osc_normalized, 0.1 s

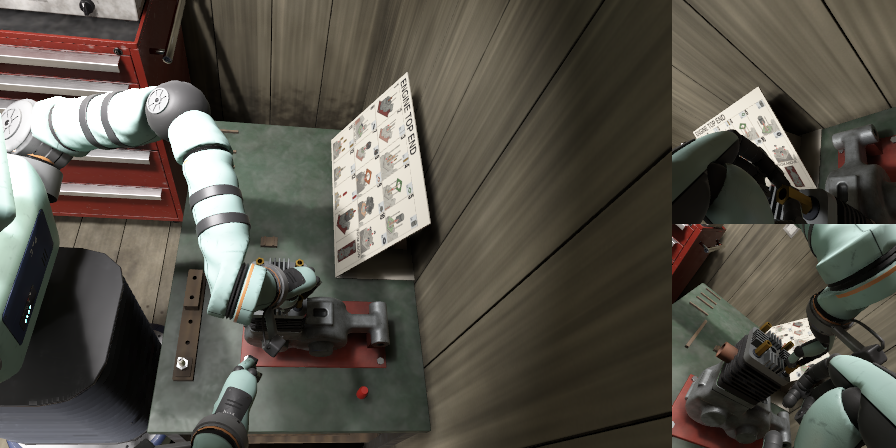R 475 -185 1081, 8 20 -98, 36 91 21, 14, tips 14 20 91, 14 58 92, 6 36 62. L 554 -29 1049, 4 4 -100, -76 -64 -5, 3, tips 15 -26 90, 15 -47 92, 5 -37 57. Base. Camera 512 -331 1797, 12 51 -85, 99 -2 13

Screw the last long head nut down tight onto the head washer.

[0.002, 0.003, 0.000, 0.000, 0.000, 0.000, 0.65, 0.000, 0.000, 0.000, 0.000, 0.000, 0.000, 0.000, 0.000, 0.000, 0.004, -0.003, -0.001, -0.005, 0.008, -0.348, 1.00, 0.000, 0.000, 0.000, 0.000, 0.000, 0.000, 0.000, 0.000, 0.000, 0.000, 0.000, 0.000]
